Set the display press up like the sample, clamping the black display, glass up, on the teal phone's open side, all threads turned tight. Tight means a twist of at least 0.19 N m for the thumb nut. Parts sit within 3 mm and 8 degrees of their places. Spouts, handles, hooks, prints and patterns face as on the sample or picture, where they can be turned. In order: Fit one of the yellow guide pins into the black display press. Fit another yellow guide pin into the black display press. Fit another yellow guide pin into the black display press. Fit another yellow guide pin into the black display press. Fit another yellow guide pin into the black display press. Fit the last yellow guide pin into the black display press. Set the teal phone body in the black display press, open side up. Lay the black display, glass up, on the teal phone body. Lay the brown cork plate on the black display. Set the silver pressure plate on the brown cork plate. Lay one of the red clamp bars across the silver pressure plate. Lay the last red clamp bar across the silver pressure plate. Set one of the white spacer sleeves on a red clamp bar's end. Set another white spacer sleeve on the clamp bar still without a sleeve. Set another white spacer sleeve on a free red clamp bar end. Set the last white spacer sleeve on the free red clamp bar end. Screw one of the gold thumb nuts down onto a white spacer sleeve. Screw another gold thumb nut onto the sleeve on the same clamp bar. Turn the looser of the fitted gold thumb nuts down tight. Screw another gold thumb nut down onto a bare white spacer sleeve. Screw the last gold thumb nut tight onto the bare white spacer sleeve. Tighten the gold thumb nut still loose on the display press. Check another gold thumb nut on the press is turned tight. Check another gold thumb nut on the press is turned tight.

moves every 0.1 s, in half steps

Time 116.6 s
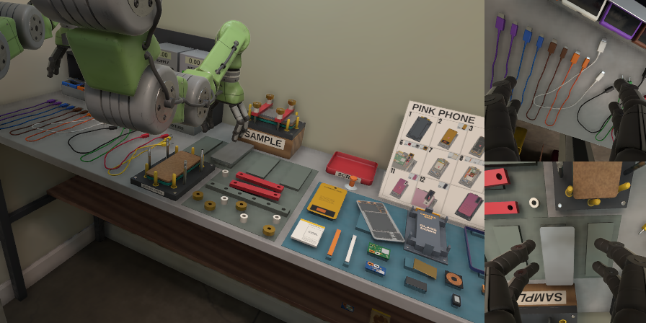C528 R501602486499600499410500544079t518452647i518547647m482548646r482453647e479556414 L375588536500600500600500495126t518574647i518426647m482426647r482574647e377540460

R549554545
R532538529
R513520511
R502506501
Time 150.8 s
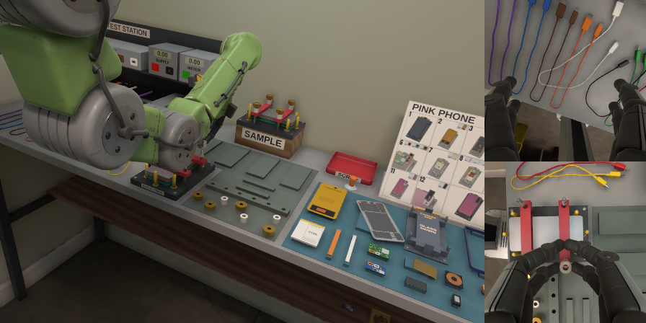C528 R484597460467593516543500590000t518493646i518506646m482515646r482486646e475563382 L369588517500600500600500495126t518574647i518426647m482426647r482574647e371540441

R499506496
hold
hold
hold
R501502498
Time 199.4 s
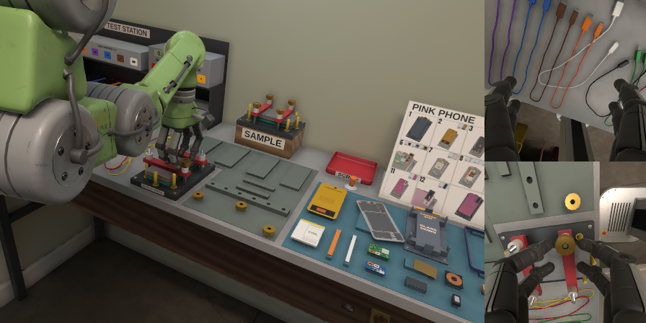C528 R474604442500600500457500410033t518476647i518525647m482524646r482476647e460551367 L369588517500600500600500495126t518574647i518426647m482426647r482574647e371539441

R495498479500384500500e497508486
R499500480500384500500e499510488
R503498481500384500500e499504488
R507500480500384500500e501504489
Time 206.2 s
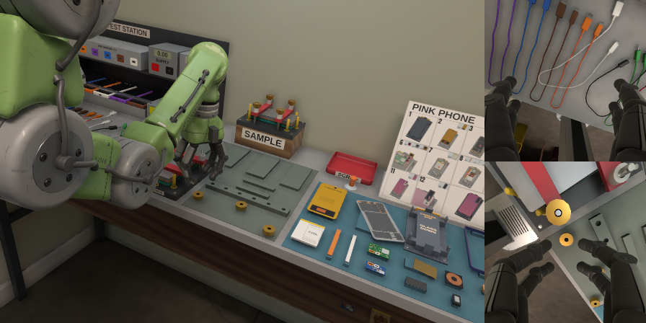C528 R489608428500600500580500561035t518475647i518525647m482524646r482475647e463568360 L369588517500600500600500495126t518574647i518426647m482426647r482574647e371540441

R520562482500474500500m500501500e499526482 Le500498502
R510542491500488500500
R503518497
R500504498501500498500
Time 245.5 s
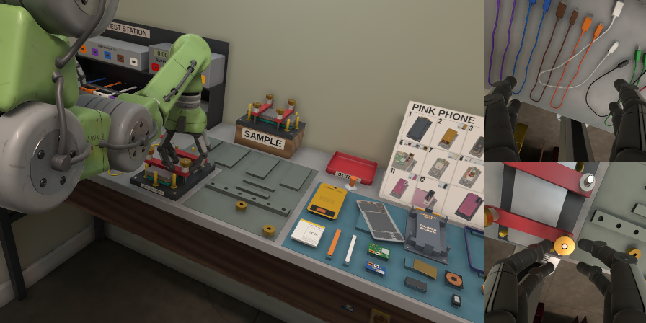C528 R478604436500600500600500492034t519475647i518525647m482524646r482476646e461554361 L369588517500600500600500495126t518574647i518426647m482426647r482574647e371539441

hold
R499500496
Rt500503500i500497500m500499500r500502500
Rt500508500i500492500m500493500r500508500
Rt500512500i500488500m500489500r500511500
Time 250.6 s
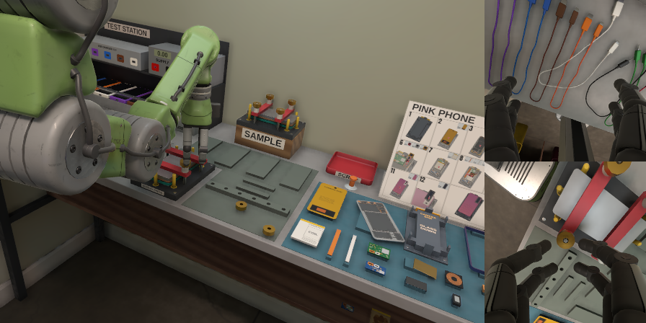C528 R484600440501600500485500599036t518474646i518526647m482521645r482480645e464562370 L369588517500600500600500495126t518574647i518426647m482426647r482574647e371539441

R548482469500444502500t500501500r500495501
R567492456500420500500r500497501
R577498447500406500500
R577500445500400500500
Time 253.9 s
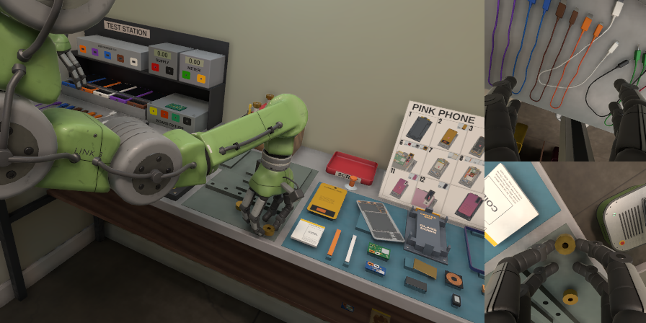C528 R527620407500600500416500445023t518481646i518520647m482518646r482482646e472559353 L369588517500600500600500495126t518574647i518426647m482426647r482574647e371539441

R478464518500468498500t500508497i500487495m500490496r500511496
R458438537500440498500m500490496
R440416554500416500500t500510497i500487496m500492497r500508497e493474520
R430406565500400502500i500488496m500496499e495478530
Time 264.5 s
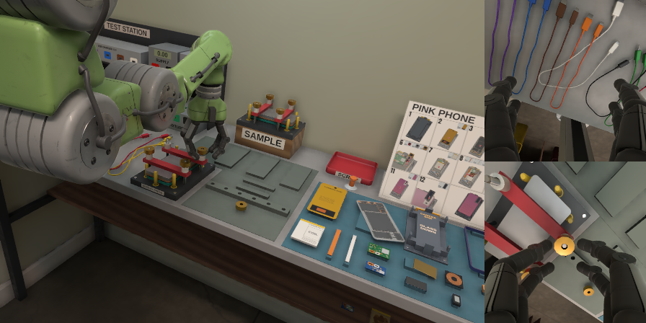C528 R488603454500600500595500532032t518476647i518524647m482524646r482476647e467546379 L369588517500600500600500495126t518574647i518426647m482426647r482574647e371539441

R499500496500510500500
R499498496500518500500t500506500i500494500m500496500r500505500
R493498496500552500500t500500499i500499499m500495500r500505500
R487500497500592500500t500506498i500493498m500495499r500505499
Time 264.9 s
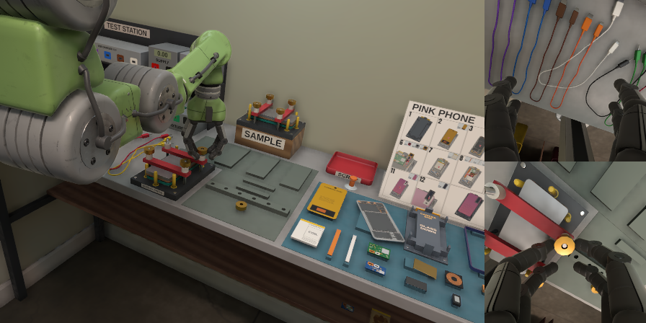C528 R488603454500600500599500514025t519479648i518520647m482519646r482482647e467547379 L369588517500600500600500495126t518574647i518426647m482426647r482574647e371539441

R484500500500612500500t500512495i500484494m500488495r500512495
R482498502500616500500t500518493i500477490m500481491r500519491
R485498506502616500500t500517493i500477490m500483492r500517492
R488498509502616500500t500518493i500476489
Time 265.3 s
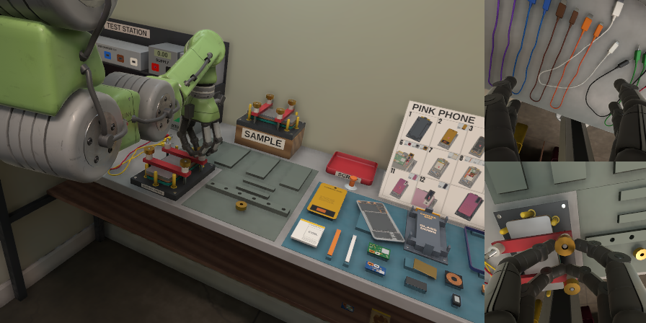C528 R484604455500600500578500437020t518482646i518518646m482506641r482494641e466551380 L369588517500600500600500495126t518574647i518426647m482426647r482574647e371539441

R491498513500616500500
R493498514500616502500
R498498515502616500500
R500498515500616500500
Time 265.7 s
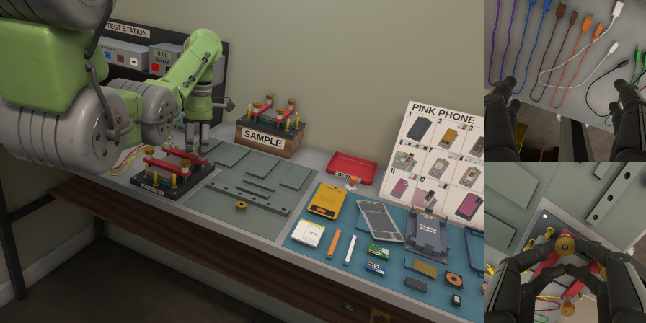C528 R483604458500600500506500400020t518482646i518518646m482506641r482494641e466554383 L369588517500600500600500495126t518574647i518426647m482426647r482574647e371539441

R504498516500618500500
R508498515500616500500
R511498512502616500500
R513498509502616500500
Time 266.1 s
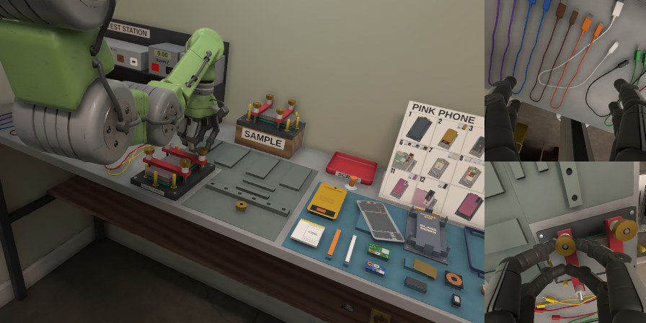C528 R484604461500600500429500430020t518483646i518519646m482506641r482494641e467556387 L369588517500600500600500495126t518574647i518426647m482426647r482574647e371539441

R516498506500616500500
R517498504500616500500
R518498499500616500500
R517498496500616500500
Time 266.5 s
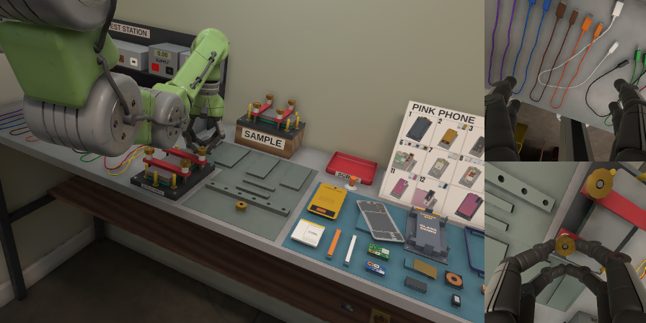C528 R487604463500600500400500505020t518483646i518518646m482506641r482494641e468558389 L369588517500600500600500495126t518574647i518426647m482426647r482574647e371539441

R516498492500616500500
R516498490500616500500
R515498486500616500500
R512498483500616500500
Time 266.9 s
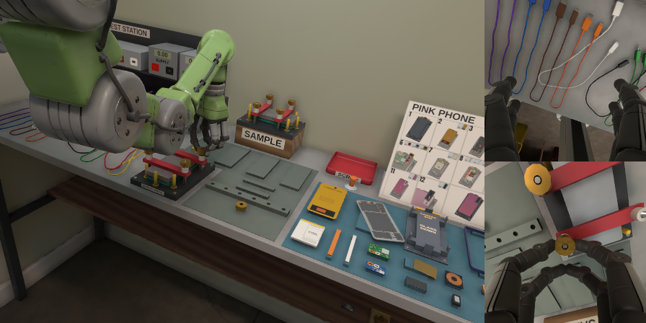C528 R490604461500600500437500578020t518482646i518518646m482506641r482494641e470561389 L369588517500600500600500495126t518574647i518426647m482426647r482574647e371539441

R508498482500616500500
R505498480500618500500
R501498479500616500500
R497498480500616500500
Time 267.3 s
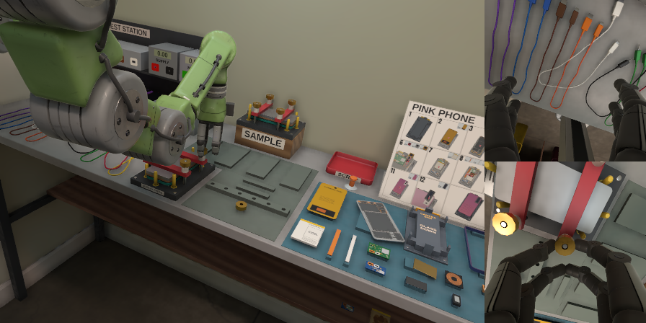C528 R491604457500600500516500599020t518482646i518518646m482506641r482494641e470564387 L369588517500600500600500495126t518574647i518426647m482426647r482574647e371539441

R493498481500616500500
R492498484500616500500
R488498486500616500500
R487498489500610500500
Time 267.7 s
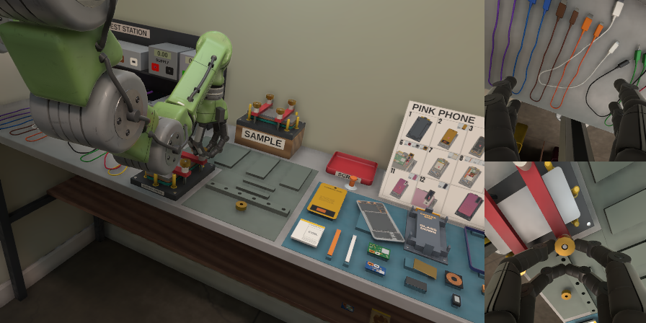C528 R489604454500600500584500555020t518482647i518518646m482506641r482494641e469568385 L369588517500600500600500495126t518574647i518426647m482426647r482574647e371539441

R492498492500570500500
R497498495500528500500t500517493i499476490
hold
hold
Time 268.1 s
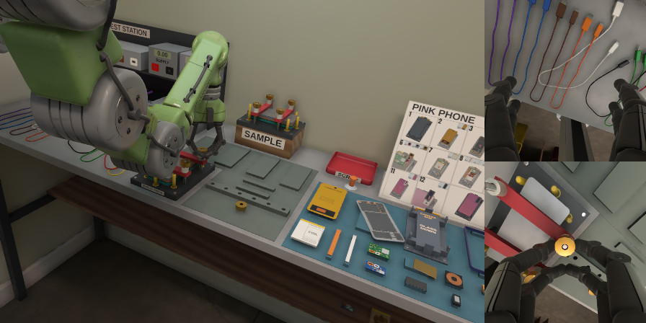C528 R488604454500600500597500526020t518482647i518518646m482506641r482494641e468569384 L369588517500600500600500495126t518574647i518426647m482426647r482574647e371539441

Ri499476489
Ri499476489
Ri499476489
R503496495i499476489
Ri498476489
Ri498476490
Ri498476490
Ri498476490
R501498496500498500500t500509497i499487496m500495498r500505498
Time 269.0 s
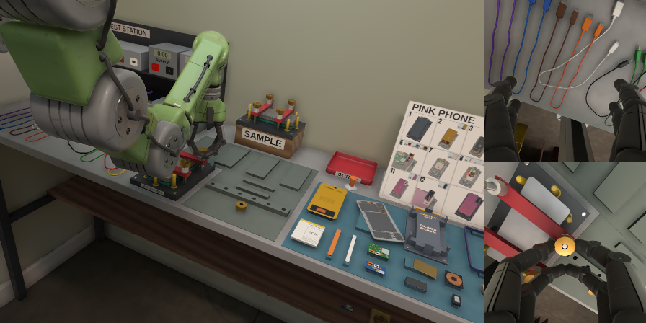C528 R488604454500600500596500526020t518482647i518518646m482506641r482494641e468569384 L369588517500600500600500495126t518574647i518426647m482426647r482574647e371539441

R503498495500494500500t500501500i500499500m500499500r500501500
R503498495502492500500t500499500i500501500m500501500r500499500
R503498495502490500500t500499500i500501500m500502500r500498500
R506498499500468500500t500499499i500502499
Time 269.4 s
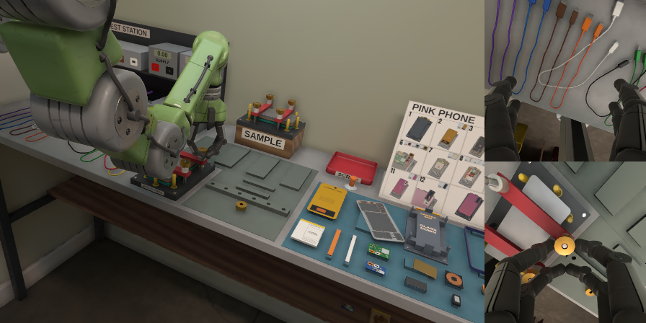C528 R488604454500600500595500531024t518480647i518520647m482508642r482493642e468569384 L369588517500600500600500495126t518574647i518426647m482426647r482574647e371539441

R511498501500426500500t500498499i500502499m500503500r500497500
R514498507500396500500t500495499i500506499m500510502r500490502
R513498509500386500500i500505500m500512503r500487503
R510498514500384500500t500498501i500502501m500512504r500488504
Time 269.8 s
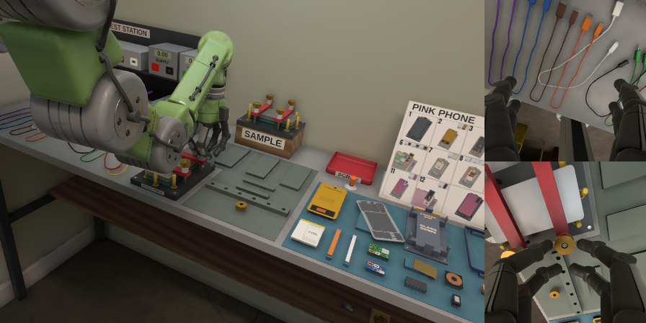C528 R491604455500600500557500582033t518475646i518524646m482515643r482485643e470566385 L369588517500600500600500495126t518574647i518426647m482426647r482574647e371539441

R505498513500384500500m500508503r500492503
R501498514502384500500t500501500m500505502r500495502
R498498515502384500500
R495498514500382500500
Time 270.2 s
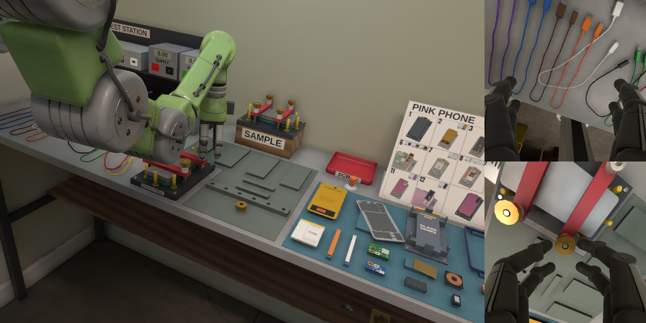C528 R491604459500600500477500597033t518476647i518524647m482523646r482477647e470563388 L369588517500600500600500495126t518574647i518426647m482426647r482574647e371539441

R493498512500384500500m500501500
R488498511500386500500
R485498508500384500500
R484498504502384500500
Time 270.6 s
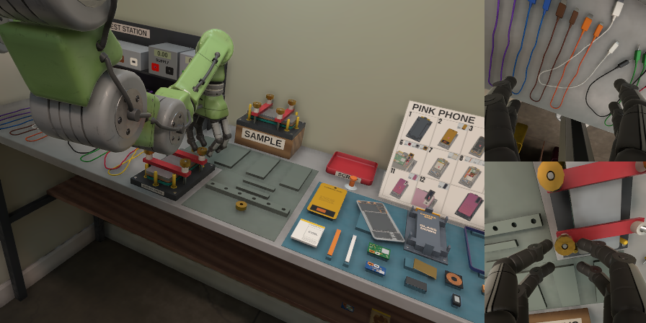C528 R489604462500600500412500548032t518476646i518524647m482524646r482476647e469560390 L369588517500600500600500495126t518574647i518426647m482426647r482574647e371539441

R484498500502384500500
R483498498500384500500
R482498494500384500500
R483498490500386500500
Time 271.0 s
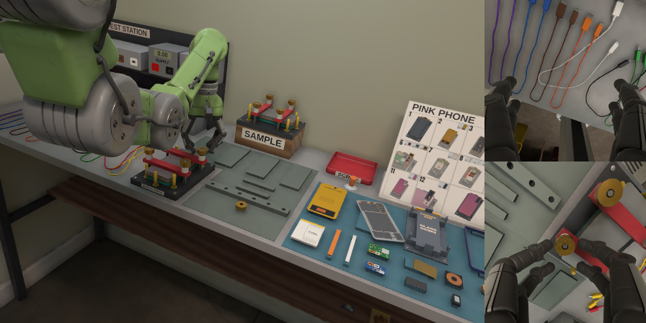C528 R485604462500600500406500466032t518476646i518524647m482524646r482476647e467558389 L369588517500600500600500495126t518574647i518426647m482426647r482574647e371539441

R486500487500386500500
R490498484500384500500
R491498482500384500500
R493498479500384500500
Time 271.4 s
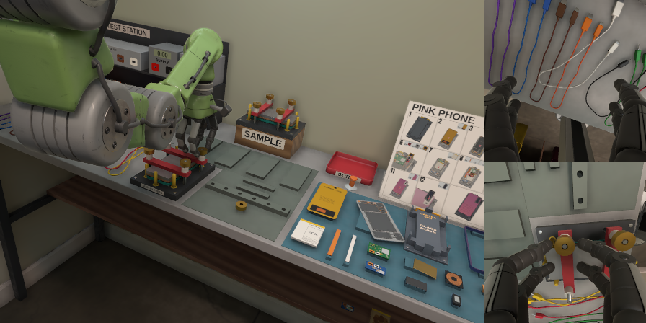C528 R483604460500600500462500408032t518476646i518524647m482524646r482476647e466557385 L369588517500600500600500495126t518574647i518426647m482426647r482574647e371539441

R497498480500384500500
R503498481500384500500
R507500480500384500500
R510500481500384500500
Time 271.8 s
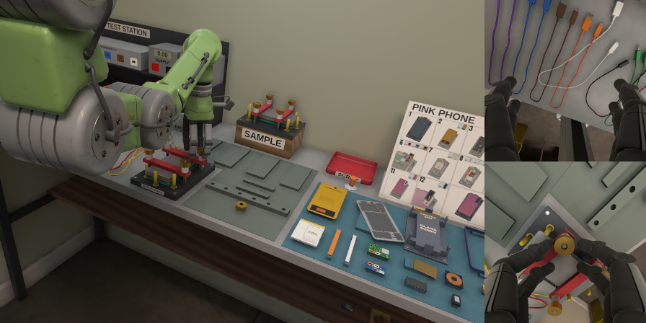C528 R483604456500600500543500410032t518476646i518524647m482524646r482476647e465555382 L369588517500600500600500495126t518574647i518426647m482426647r482574647e371539441

R512500483500384500500
R513498486500384500500
R516498490500384500500
R519498493500384500500
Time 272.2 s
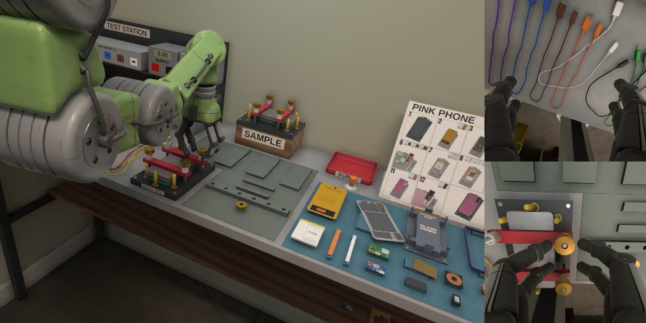C528 R486604454500600500596500471032t518476646i518524647m482524646r482476647e466551379 L369588517500600500600500495126t518574647i518426647m482426647r482574647e371539441

R520498497500382500500
R514498499500408500500
R508498498500454500500e503482503 Le500502502
hold
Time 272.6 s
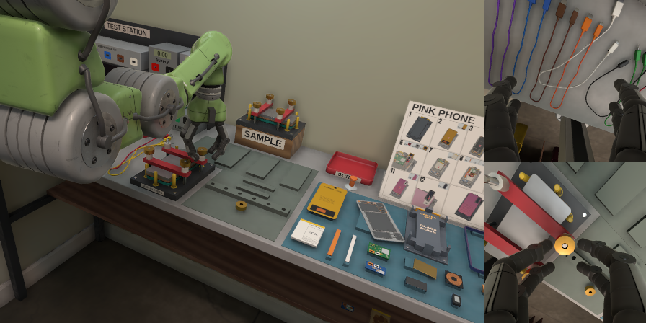C528 R489604454500600500595500532032t518476646i518524647m482524646r482476647e467548379 L369588517500600500600500495126t518574647i518426647m482426647r482574647e371539441

hold
R499500496
hold
hold
R500500498
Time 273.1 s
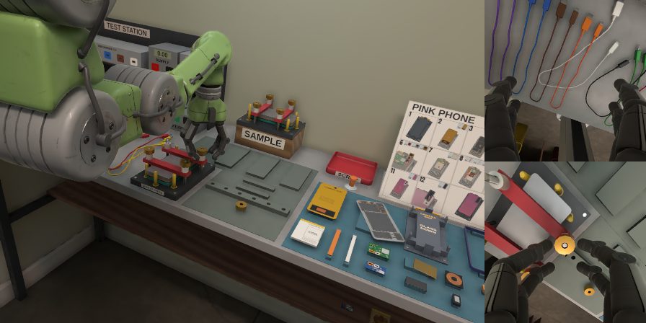C528 R488604454500600500595500532032t518476646i518524647m482524646r482476647e467547379 L369588517500600500600500495126t518574647i518426647m482426647r482574647e371540441

hold
R500498498
hold
hold
R500500498500502500500t500502500i500496500m500498500r500503500
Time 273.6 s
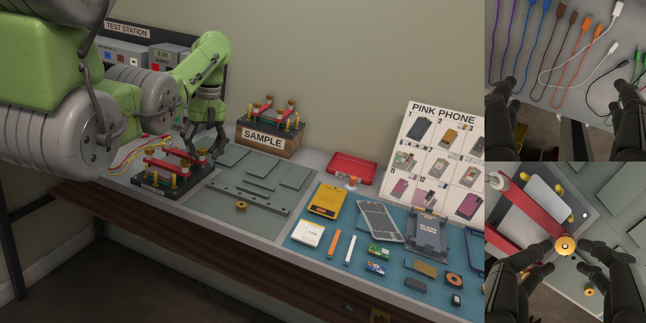C528 R488604454500600500595500532032t518476646i518524647m482524646r482476647e467547379 L369588517500600500600500495126t518574647i518426647m482426647r482574647e371539441

R500500498500506502500t500504500i500494500m500495500r500505500
R499498496500510502500t500504500r500505500
R499498496500518500500t500504500i500494500m500496500r500505500
R493498496500552500500t500504500i500499499m500495500r500504500
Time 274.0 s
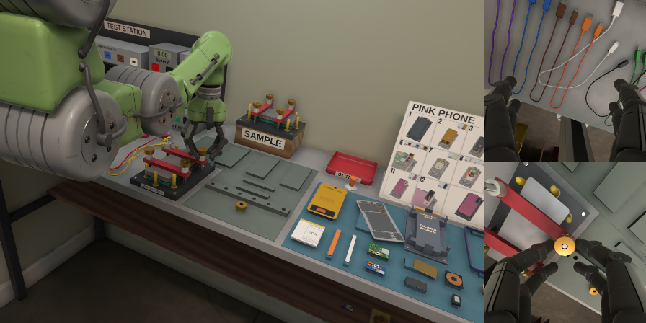C528 R488604454500600500598500521023t518480647i518519647m482519646r482482647e467547379 L369588517500600500600500495126t518574647i518426647m482426647r482574647e371539441

R484498496500592500500t500501500i500497499m500499500r500501500
R483500498500612500500t500506498i500489496m500492497r500508497
R484500502500618500500t500511495i500480492m500485493r500516493
R485498508500618500500t500516493i500475489m500480491r500521490
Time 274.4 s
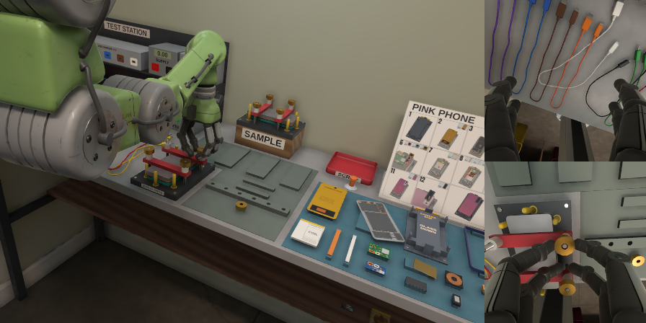C528 R484604454500600500583500445021t518481646i518518646m482508642r482493643e466551380 L369588517500600500600500495126t518574647i518426647m482426647r482574647e371539441

R486498510500618500500r500515493
R489498513500618500500t500516494i500475490r500511496
R493498514500618500500m500490496r500510496
R496498516500618500500
